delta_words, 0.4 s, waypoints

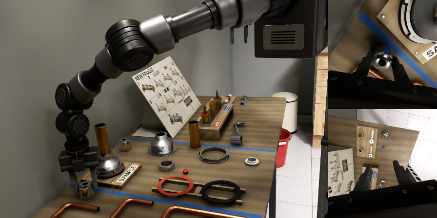R 340 236 1564, 0 100 0, 100 0 -2, 50. L -294 520 846, 0 100 0, 99 0 12, 46. Base. Camera 553, -3 33 94, 99 10 0

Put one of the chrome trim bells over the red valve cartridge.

R right 0 tipaway 0 L right 10 up 64 away 6 close 10 B500500500
